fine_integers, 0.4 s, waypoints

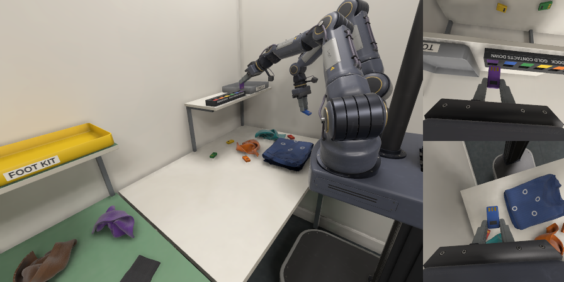R 359 -357 232, -26 5 -97, 21 98 0, 27. L 646 -174 411, 82 0 -57, 0 100 -1, 27. Base. Camera -5 784 563, 65 -65 -41, -73 -67 -9
35862,-35686,23216,-3020,-28632,-366,2677,64591,-17449,41112,-66,21757,-77,2672,0,0,0

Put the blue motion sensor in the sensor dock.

35864,-35667,23235,-3021,-28626,-351,85,64681,-18009,41107,-48,21747,-105,0,-1,-1,0
